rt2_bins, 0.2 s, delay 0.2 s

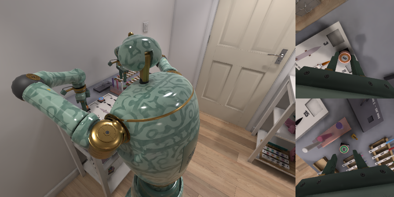R 530 -294 85, 0 1 -100, 94 -34 -1, 50. L 527 56 42, -1 0 -100, 76 -65 0, 36. Base. Camera -169 420 625, 44 -68 -59, -82 -57 3

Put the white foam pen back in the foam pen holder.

0 128 128 128 128 128 128 139 129 127 128 128 128 128 205 128 128 128
